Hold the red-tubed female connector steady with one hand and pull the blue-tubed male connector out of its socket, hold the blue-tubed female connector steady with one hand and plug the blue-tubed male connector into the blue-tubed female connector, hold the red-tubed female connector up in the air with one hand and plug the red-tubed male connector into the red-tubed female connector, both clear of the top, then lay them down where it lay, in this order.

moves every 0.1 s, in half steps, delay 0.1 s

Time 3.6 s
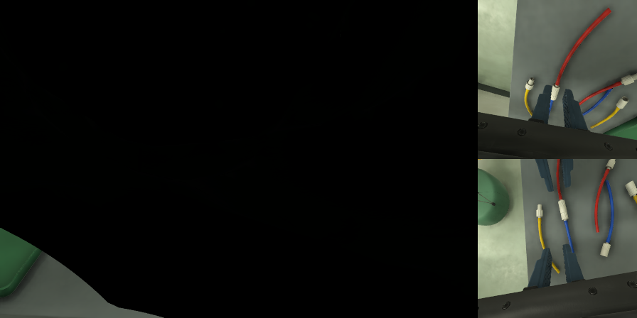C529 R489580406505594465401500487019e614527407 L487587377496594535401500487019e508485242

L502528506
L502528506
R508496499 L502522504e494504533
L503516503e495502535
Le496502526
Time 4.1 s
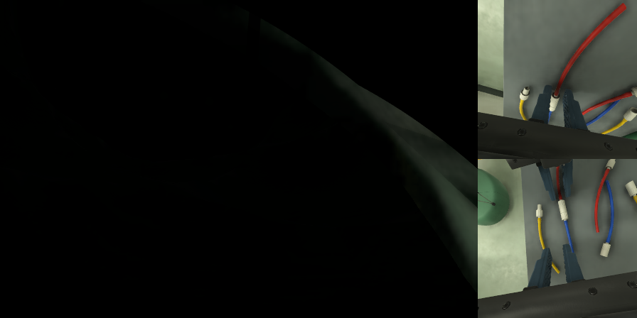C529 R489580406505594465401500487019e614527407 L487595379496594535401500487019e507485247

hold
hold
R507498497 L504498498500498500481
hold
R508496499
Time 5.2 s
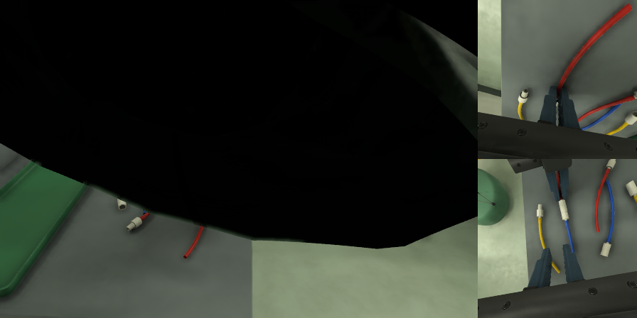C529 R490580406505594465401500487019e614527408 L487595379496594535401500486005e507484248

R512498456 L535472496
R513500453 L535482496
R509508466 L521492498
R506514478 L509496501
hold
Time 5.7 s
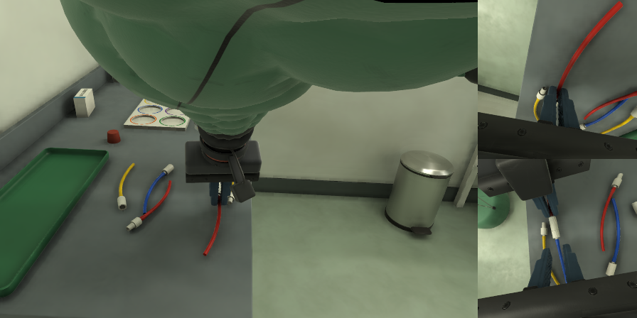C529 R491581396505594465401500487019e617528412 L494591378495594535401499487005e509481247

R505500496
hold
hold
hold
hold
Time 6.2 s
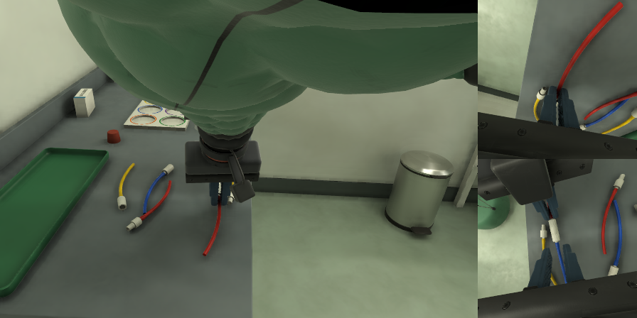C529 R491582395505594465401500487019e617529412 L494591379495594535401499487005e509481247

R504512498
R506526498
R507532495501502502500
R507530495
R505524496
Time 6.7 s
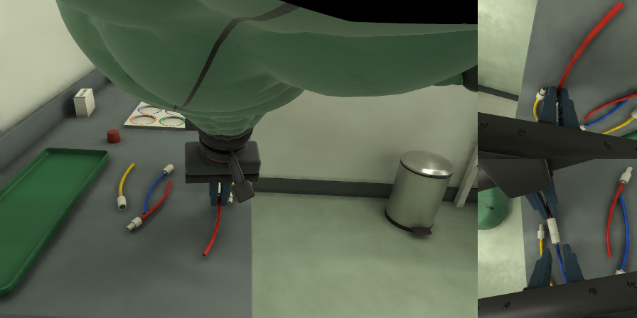C529 R491588395504594465401500488019e617532412 L493591379495594535401499487005e509481247

R505516496
hold
R504498498
R504496498500500500481
hold
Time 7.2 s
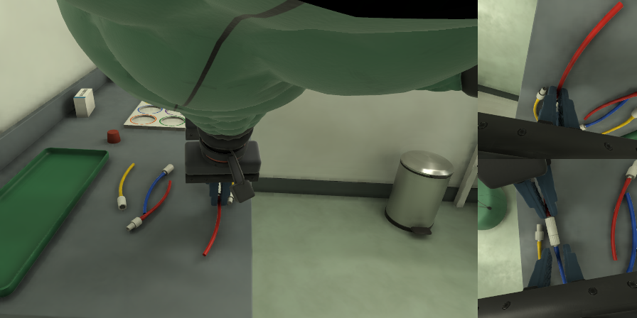C529 R492592394504594465401500488019e617534412 L493591379495594535401499487005e509481247

hold
hold
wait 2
R504496505
R504496509
R503496516
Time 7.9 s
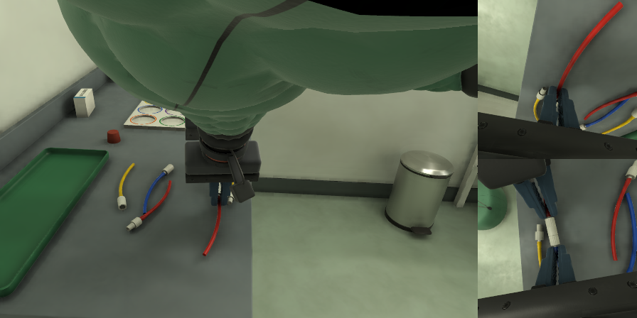C529 R491592394504594465401500488005e617534412 L493591379495594535401499487005e509481247

R502496521
R502498525
R504496529
R503496527
R503496518
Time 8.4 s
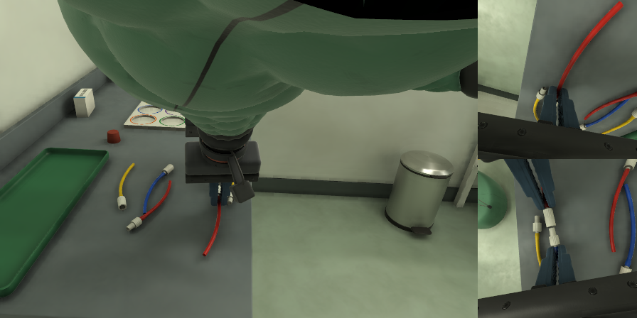C529 R491592399504594465401500488005e617534411 L493591379495594535401499487005e509481247

R504496509
hold
hold
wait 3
R508494499
hold
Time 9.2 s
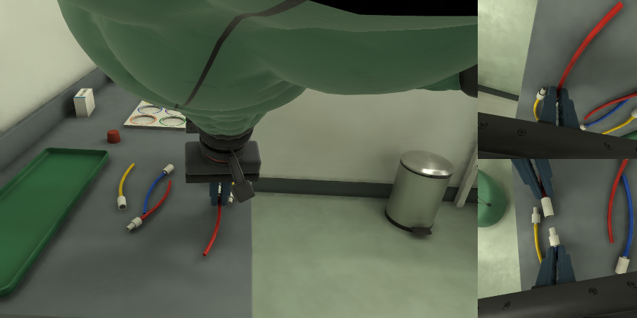C529 R491592401504594465401500488005e616534411 L493591379495594535401499487005e509481247

hold
hold
R497494514500504504500 L489500500
R491490530500510511500 L477506501
R487486531498514516500 L474510500501500497500
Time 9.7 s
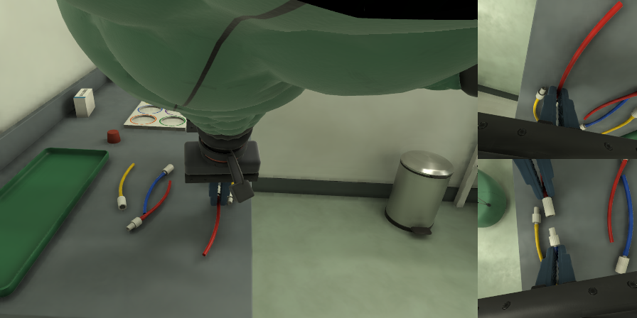C529 R491591402503594465401499489005e617534411 L492591379495594535401499487005e509481247

R485484521499516518500 L477510501
R486484517500514515500 L485510500
R488484514500510511500 L494508501
R496488506501506506500 L502504499500498500500
hold
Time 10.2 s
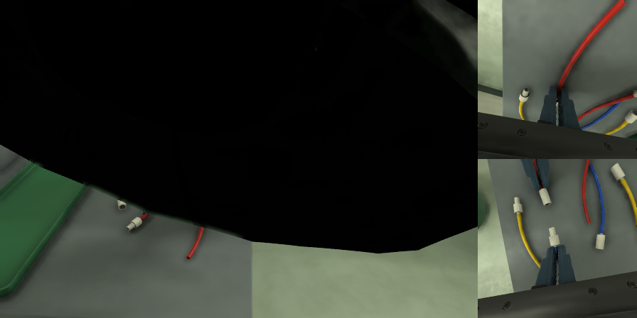C529 R486588409486593465401486501005e621533418 L487595379496594535401501487005e507484248

hold
hold
L502496499500500500510
L502496499500500500509
hold
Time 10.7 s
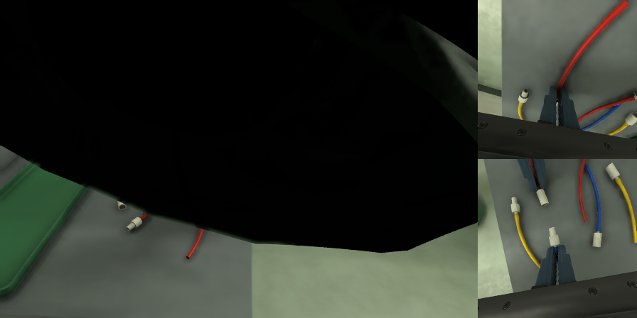C529 R485588409485593466401485502005e621533418 L487596379496594535401501486007e507484248

hold
R503496501 L502492499
R498496512500504504500 L498474501501502502500
R490496522502510510500 L492452506501506502500
R485496530503516516500 L476440521500516500500
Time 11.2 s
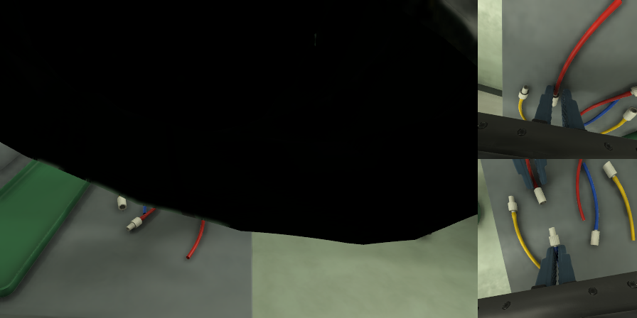C529 R484588411482592466402483504005e622533418 L486592379496593535401500488014e508484248

R481494532502518521500 L459442537498526501500
R480496535503522523500 L448456551498532501500e491510567
R480496535503522523500 L445470556500534500500e491510582
R479494533503520523500 L446482558501534502500e493512592
R483492531504520520500 L449492554501532502500e492524593
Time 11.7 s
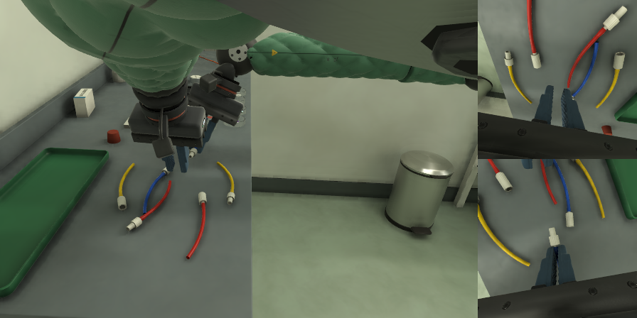C529 R478588420460588474409465521005e627535426 L473581391506594534401501514014e507483256

R486492528503518518500 L459504546501528502500e490540583
R486492528504514516500 L468514537501524502500e489548572
R489496524502508510500 L481520528501516502500e492544562
R492494521502504506500 L492520517
L499512507501502502500
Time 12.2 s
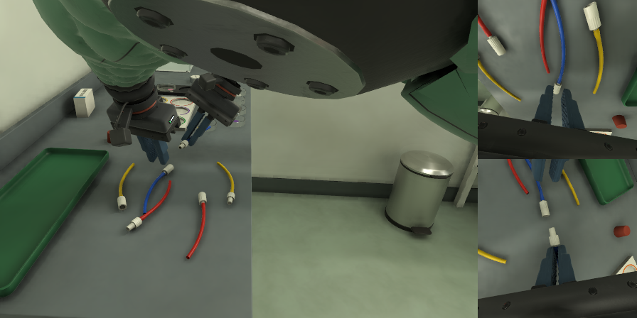C529 R473588428446582482417453531005e631536429 L463585402512594533406500535014e506489273

R503494501 L501500502
hold
L504496498500500500500
R504496498 L504500500
L503510501e498518527
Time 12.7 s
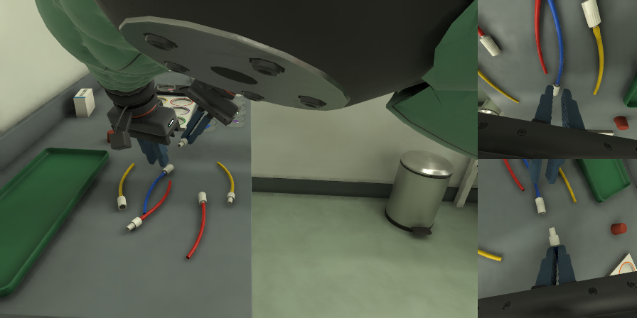C529 R473587429446582483418452531005e631536429 L463587403512594533407500536014e505490274

L503522503e500514537
L506526504500498500500e501512543
L506528504e501514543
L505522502e501514539
L505514502e500518535
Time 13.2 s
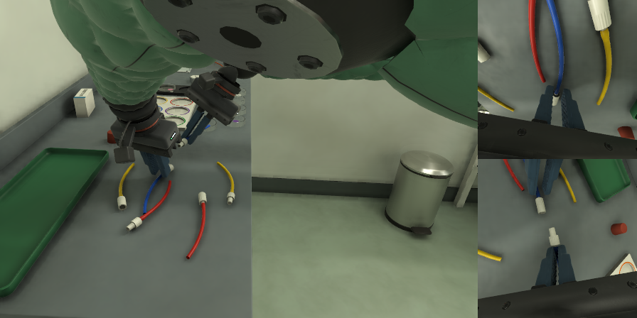C529 R473587429446582483418452531005e630536429 L464594404512594533406500535014e506489278

L503504501e498520531
L502498499
hold
L504496498500500500486
hold
hold
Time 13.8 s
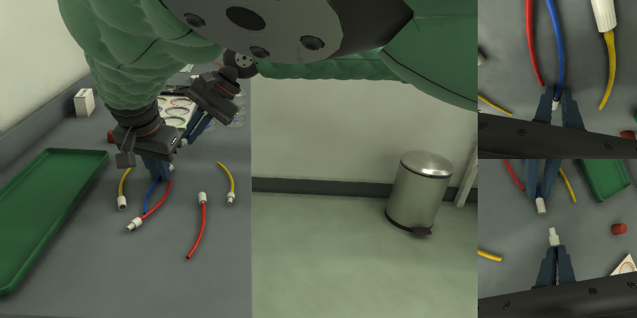C529 R473587429446582483418452531005e630536429 L464596404512594533406500535014e506489280

hold
hold
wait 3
R500500489 L502482499
R496504480 L502470499
R494504476 L504466498
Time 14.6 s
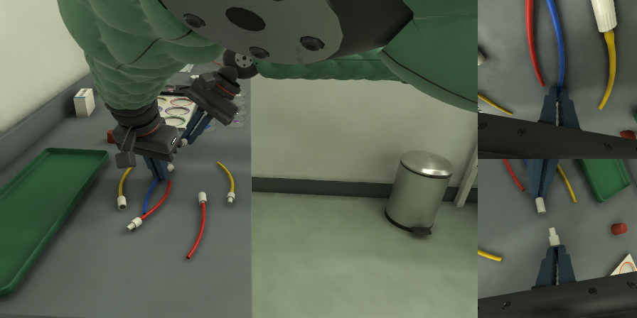C529 R473588429446582483418452531005e630536429 L464595404512594533406500535005e506489280

R495502478 L504472498
R496502480 L503480501
R496500486
R499496492
L504496498
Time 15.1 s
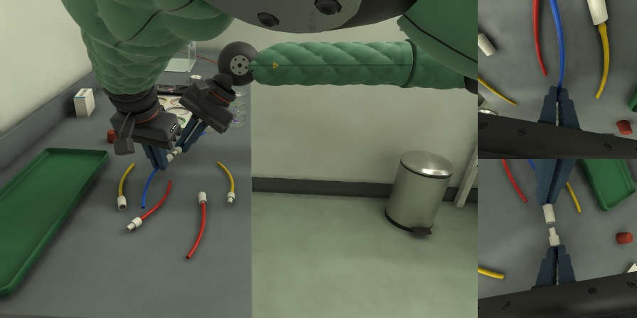C529 R470590423446582483418452531005e628537426 L464590404512594533406500535005e507486279

hold
hold
hold
hold
R503498497500502500500
R504498494
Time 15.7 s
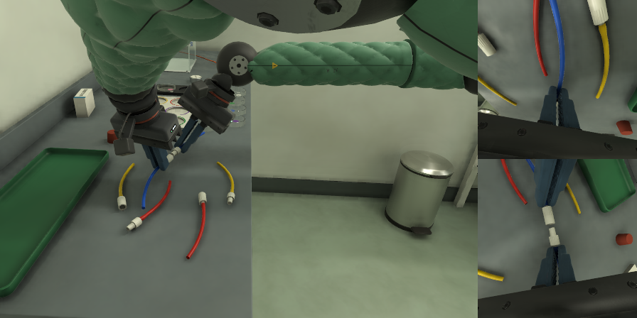C529 R470590423446582483418452531005e628537426 L464590404512594533406500535005e507486279

R503496492
R501496493
R501496493
R501496493
R501494491
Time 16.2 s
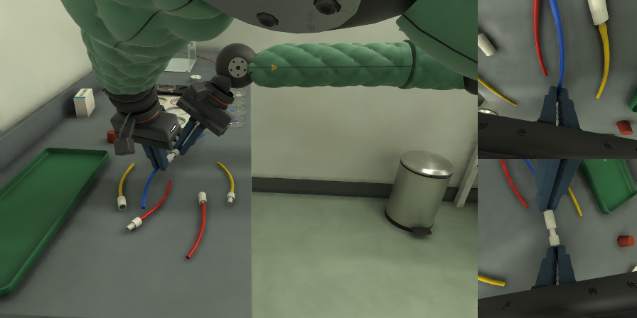C529 R470590421446582484418452532005e627537425 L464590404513594533406500535005e507486279

R501494491
R503494492500500500500
hold
hold
hold
R501496491
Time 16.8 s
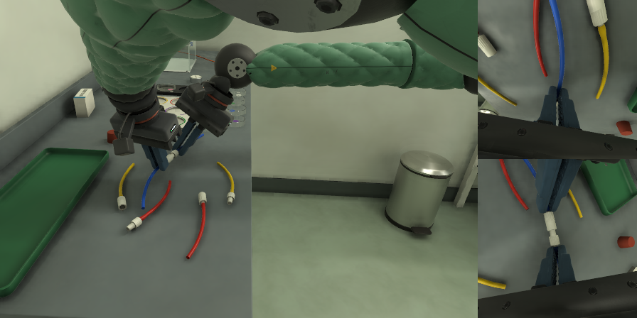C529 R469590420446583484418452532005e627537425 L464590404513594533406500535005e507486279

R499496487
R499494483
R499494483
R498494481
R498494479
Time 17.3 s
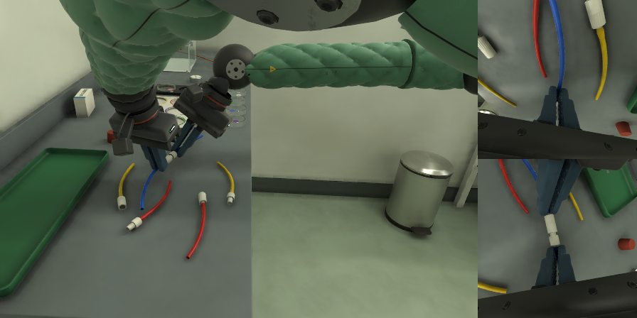C529 R469590419446583485418452532005e626537424 L463590403512594532406500535005e507486279

R496494476
R495494474
R496494476
R495494474
R497494473
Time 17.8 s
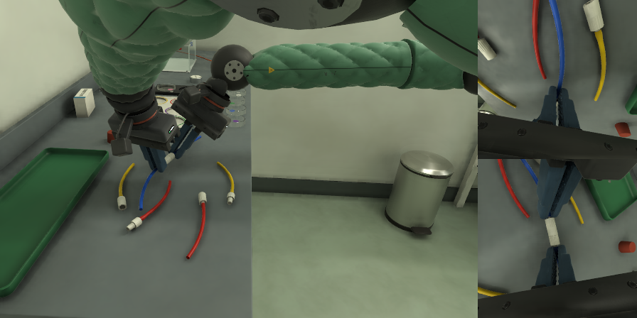C529 R468590417446583486418452532005e625536423 L463590403512594532406500535005e507486279

R506496499500500500500 L504496500500500500500
hold
hold
L502496499
hold
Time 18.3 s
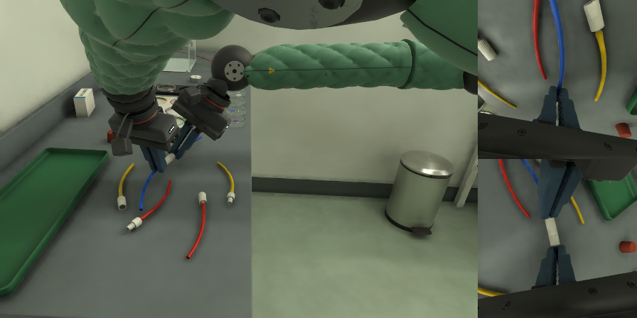C529 R468590417446583485418453532005e625536423 L463590403512594531406501535005e507486279

hold
R505494502
R506494504
hold
R505496502
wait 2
R505496502500500500514
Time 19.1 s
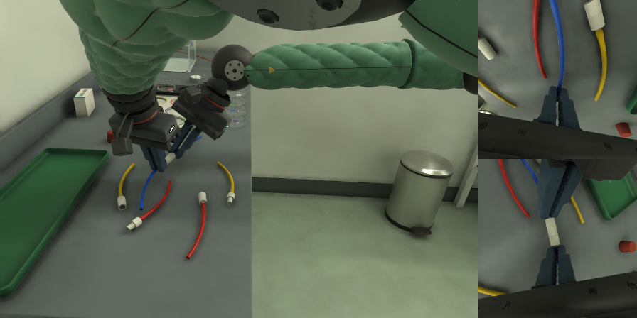C529 R468590417446583485418452532005e626536423 L463590403512594532406501535005e507486279

hold
hold
hold
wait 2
R507484501
R512468508
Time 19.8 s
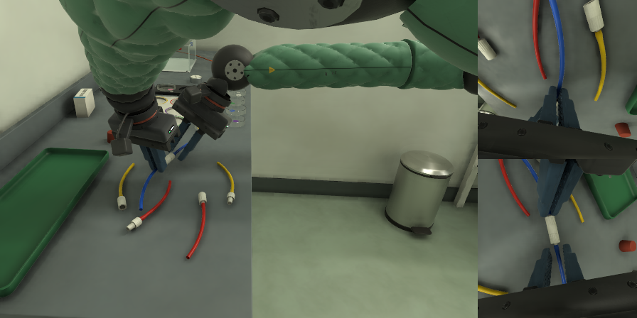C529 R468590418446583485418453532019e626536424 L463590403512594531406500535005e507486279

R518450523 L506500504
R521440539 L507506512
R520442548 L510514518503500501500
R518452542 L510516518
R516458537 L507514512
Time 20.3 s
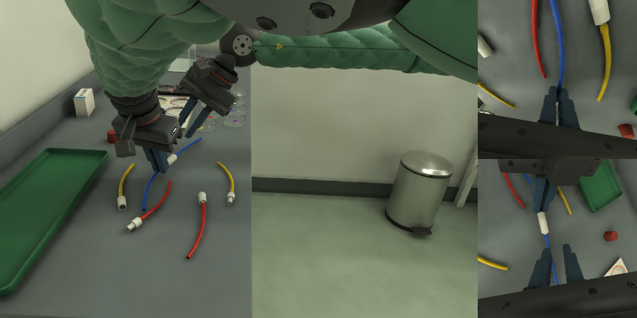C529 R472579425446583485418453532019e629531428 L464592405512594532406500535005e507487281

R513468525 L505510507502500499500e500520535
R509478516 L503506503e499520533
hold
R504494500
hold
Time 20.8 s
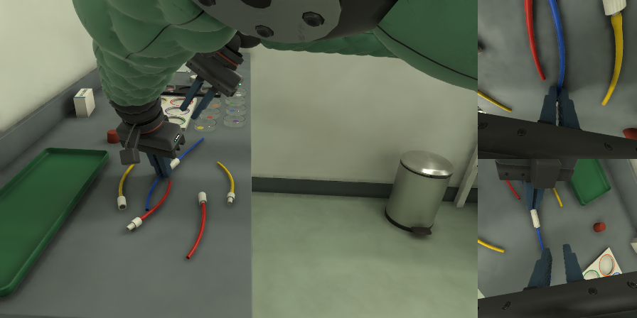C529 R474572432446583485418453532019e631527431 L465595407513594533406500535005e507488284

hold
L502496499500500500510
R504496500 L502496499500500500508
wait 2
R506492498 L504486494498500501500
R506486499 L504470483494502502500
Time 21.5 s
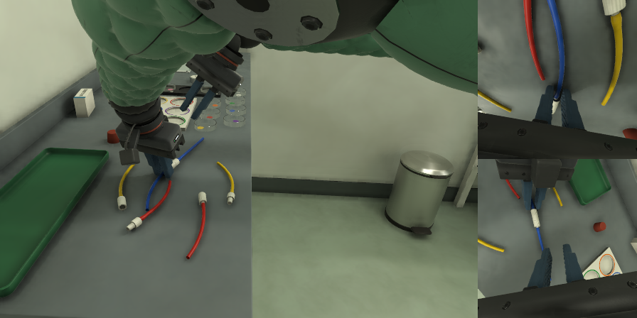C529 R474572432446583485418453532019e631528431 L464596407513593533406500535013e507488284

R509478501 L502458469485504506500
R512472502 L502456454471506513500
R512470502 L504462444460508517505
R512470502 L505468439456508519500
R511472500 L503476436456508519500e517480545
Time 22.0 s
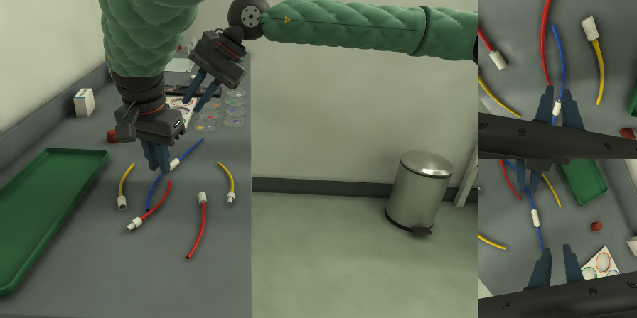C529 R475568432446583485418453532019e633525432 L464587398506599514408500539013e511477285

R508474499 L500482435455510521500e505504533
R506478499 L499488437457510521500e497518529
R506480499 L501490441457508521500e499520533
R509480501 L500494450461508521500e500520537
R509484501 L502500460468508518500e497526534
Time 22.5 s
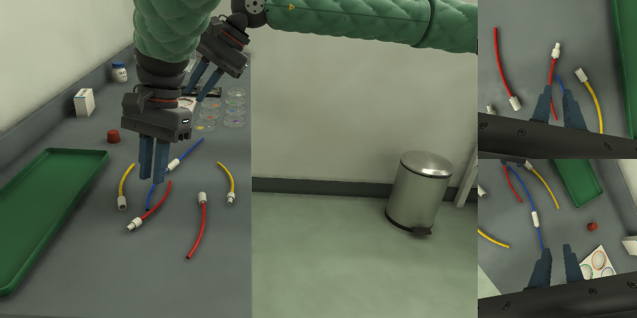C529 R477562432446583485418453532019e634522433 L464584380487596475411500546018e514471288

R507486501 L501504467475506513500e494530531
L500510474484502509500
L500512485
L501504493496500502500
hold
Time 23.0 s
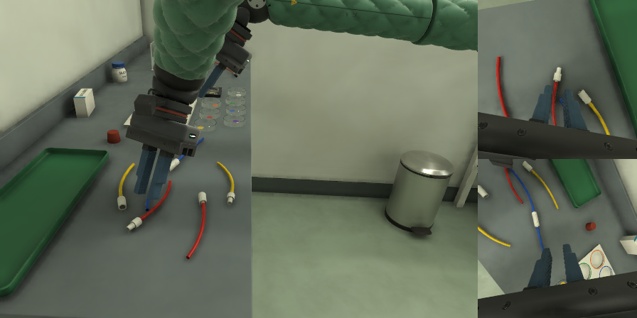C529 R477560433446583485418453532019e634521434 L463586373476588459413500550018e514473290

hold
L504496500
hold
L502498499
R504496500 L500510496
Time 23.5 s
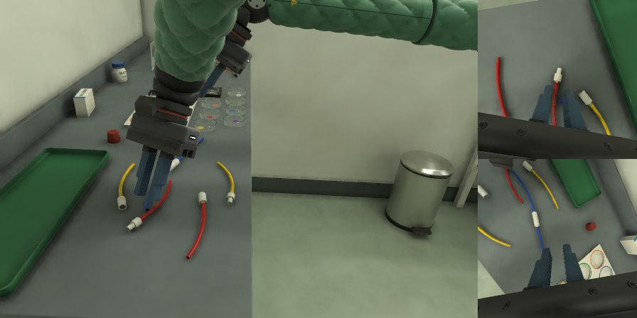C529 R477560433446583485418453532019e635521434 L463586373476587458413500550018e514473291

L501522491
L500528489503500501500
R504496498 L499528492
L499522492
L500514496
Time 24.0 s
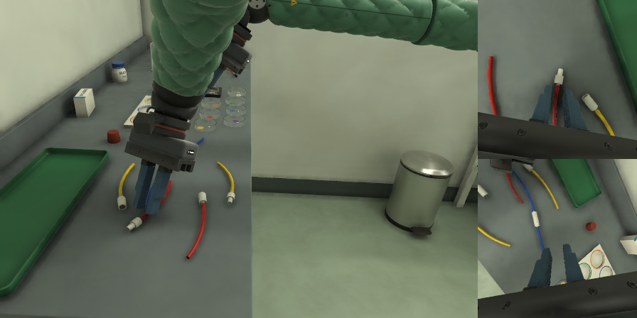C529 R477560433446583485418453532019e635521434 L463593371476588459413500550018e513476291

L503506497500500500500
hold
L504498498500500500482
hold
hold
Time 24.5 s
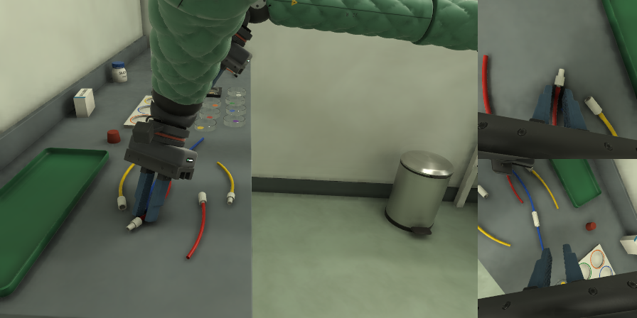C529 R477560433446583485418453532019e635521434 L463595370476588459413500550013e512477291

hold
hold
hold
L500476500
R506496498 L501452502500496500500
R517500488502498499500 L506440504500480500500
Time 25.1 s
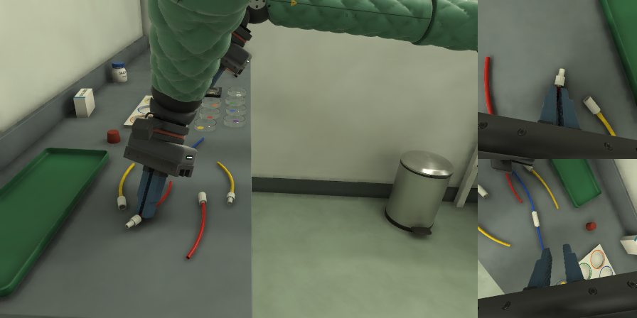C529 R477561433446583485418453532019e635521434 L462593370476588459413500550005e512477290

R530506479505496496500 L511444506500460500500
R541512468505494491500 L510454509500452500500
R545518453508490488500 L510466509500450500500
R548524440511488485500 L510474509498448501500
R545522433514486481500 L509478511498448501500
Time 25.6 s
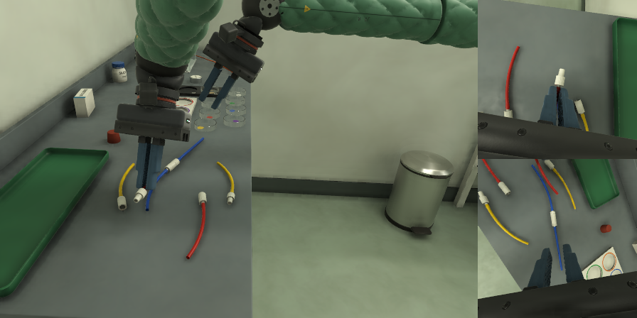C529 R486565424453587487413457524019e639520438 L464581373493588453401500513005e514474293

R539522429516486480500 L509482511500448500500
R532520428517486480500 L511484511502448499500
R527522425518484477500 L510484513500448500500
R521520428518484477500 L510486513500450500500
R516522426519486479500 L512488517500450500500
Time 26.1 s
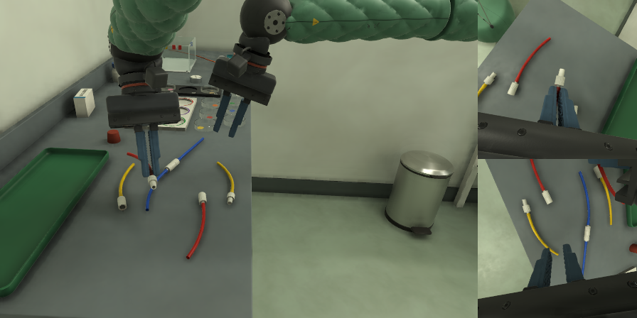C529 R495572405472596497404473506019e636515435 L466577376517588455407500464005e514477297

R509522429520488481500 L511490515500450500500
R502526428521488478500 L510488518500448500500
R494526431522488480500 L508488518500448500500e486548508
R486524441521490482500 L509486520500450500500e484548504
R480526454518492486500 L508488518500454500500
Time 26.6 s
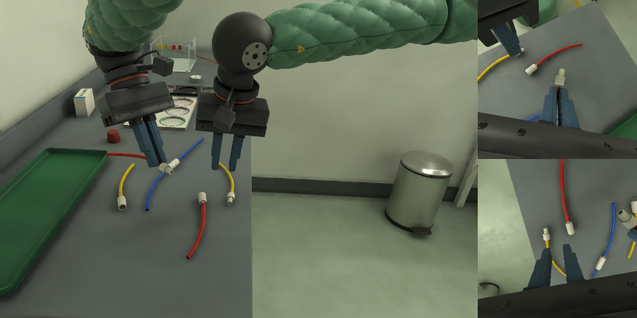C529 R494580386490599513401492491019e622511418 L468575381536588468434499425005e512481296

R478526464513494490500 L509484520502458499500
R479520476508496494500 L509484520502466499500
R480516484 L508480518500476500500
R484510494 L506478515500488500500
R492504497
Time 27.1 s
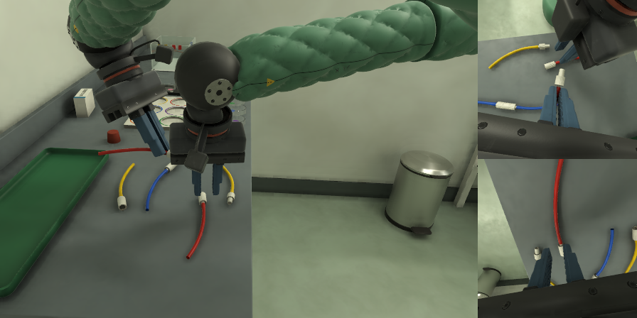C529 R488586378497598522401500487019e612514402 L469572387544588481460500408005e511482295

L504492500501498502500
L504496498
hold
hold
hold
hold
